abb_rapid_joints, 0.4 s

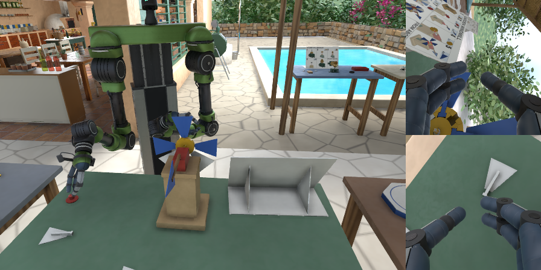R joints 28 -8 138 18 -77 128, 449 -417 198, 29 -41 -86, -93 -34 -16, 18, tips 0 -18 146, 12 17 146, -12 17 146. L joints -70 -12 123 -132 -95 -123, 343 108 334, 70 71 -6, 7 1 100, 17, tips 0 18 145, 12 -17 147, -12 -16 146. Torso joints 553. Base. Camera 1340 -195 797, -85 29 -44, 33 94 -2
T_ROB_R: MoveAbsJ [28.4,-8.4,138.4,18.2,-76.7,127.7], vmax, fine, tool0;
T_ROB_R: g_MoveTo 17.8;
T_ROB_R: Set_thumb [0.0,-18.0,145.5];
T_ROB_R: Set_index [11.5,16.8,146.5];
T_ROB_R: Set_middle [-11.5,16.8,146.5];
T_ROB_L: MoveAbsJ [-69.8,-12.3,123.1,-132.1,-94.7,-123.4], vmax, fine, tool0;
T_ROB_L: g_MoveTo 16.9;
T_ROB_L: Set_thumb [0.0,17.5,145.3];
T_ROB_L: Set_index [11.5,-16.6,146.6];
T_ROB_L: Set_middle [-11.5,-16.4,146.2];
Set_torso [553.2];
Set_base [0.0,0.0,0.0];

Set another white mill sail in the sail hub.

T_ROB_R: MoveAbsJ [29.7,-7.0,136.2,18.1,-77.4,130.8], vmax, fine, tool0;
T_ROB_R: g_MoveTo 17.6;
T_ROB_R: Set_thumb [0.0,-17.2,144.8];
T_ROB_R: Set_middle [-11.5,16.2,146.3];
T_ROB_L: MoveAbsJ [-66.0,-13.2,125.4,-130.3,-95.1,-123.7], vmax, fine, tool0;
T_ROB_L: g_MoveTo 17.4;
T_ROB_L: Set_thumb [0.0,17.3,145.2];
T_ROB_L: Set_index [11.5,-16.9,146.7];
T_ROB_L: Set_middle [-11.5,-16.5,146.2];
Set_base [0.0,0.1,0.0];
